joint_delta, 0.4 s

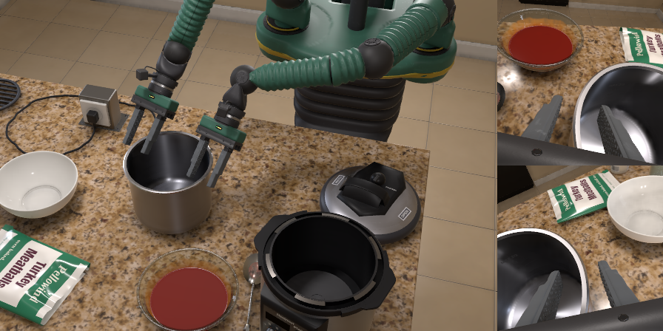R joints 22 39 -17 119 140 30 33, 539 -486 175, 68 -24 -70, -34 -94 0, 50. L joints -17 86 75 65 54 -61 78, 608 -289 174, 68 -24 -70, -33 -94 0, 50. Torso joints 817. Base. Camera 1676 98 1333, -69 -17 -70, -25 97 0

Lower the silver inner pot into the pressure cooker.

R499497500502499499500500 L500500500499500500500500 B500500500
